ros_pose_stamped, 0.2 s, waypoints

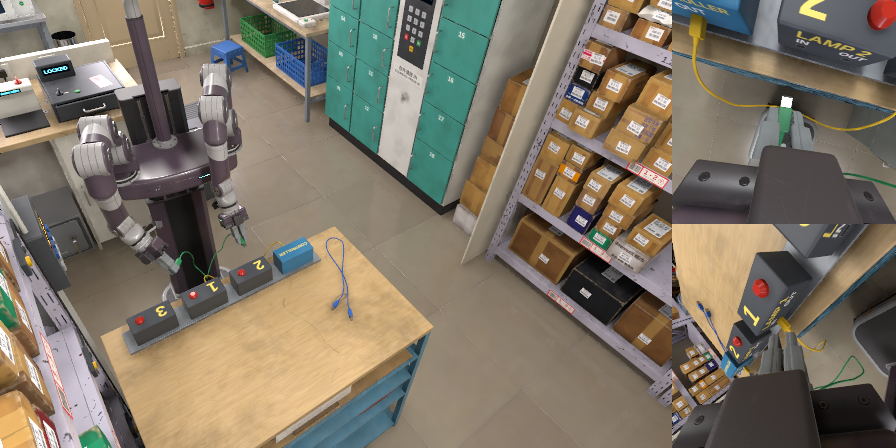R 379 -144 148, 44 45 -78, -47 -62 -63, 7. L 316 122 103, 33 8 -94, 16 -99 -3, 15. Base. Camera 1477 -242 1358, -59 40 -70, 52 85 5
right_pose: {position: {x: 0.3792, y: -0.1438, z: 0.1475}, orientation: {x: -0.890, y: 0.311, z: -0.141, w: 0.302}}
right_gripper: {position: 0.0068}
left_pose: {position: {x: 0.3159, y: 0.1225, z: 0.1033}, orientation: {x: -0.982, y: -0.077, z: -0.172, w: 0.029}}
left_gripper: {position: 0.0148}
base: {forward: 0.0000, left: 0.0000, turn_left: 0.000}

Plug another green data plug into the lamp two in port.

right_pose: {position: {x: 0.3784, y: -0.1426, z: 0.1117}, orientation: {x: -0.865, y: 0.324, z: -0.144, w: 0.355}}
right_gripper: {position: 0.0000}
left_pose: {position: {x: 0.3480, y: 0.1217, z: 0.0604}, orientation: {x: -0.964, y: -0.037, z: -0.263, w: 0.014}}
left_gripper: {position: 0.0002}
base: {forward: 0.0002, left: 0.0000, turn_left: 0.000}
